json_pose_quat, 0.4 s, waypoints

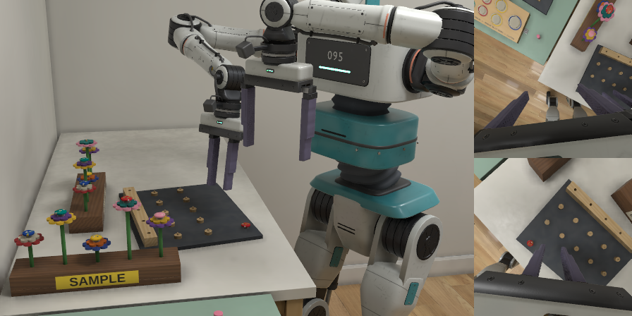R 391 -136 110, 15 4 -99, 24 -97 0, 41. L 460 138 281, 0 0 -100, 17 -99 0, 128. Camera 1198 937 602, -60 -74 -30, -78 62 1
{"right": {"position": [0.391, -0.136, 0.110], "rotation": [0.008, -0.990, -0.119, -0.079], "gripper": 0.041}, "left": {"position": [0.460, 0.138, 0.281], "rotation": [0.000, 0.996, 0.086, 0.001], "gripper": 0.128}}

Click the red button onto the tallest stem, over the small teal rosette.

{"right": {"position": [0.367, -0.060, 0.071], "rotation": [0.013, -0.987, -0.144, -0.076]}, "left": {"rotation": [0.001, 0.996, 0.086, 0.000]}}
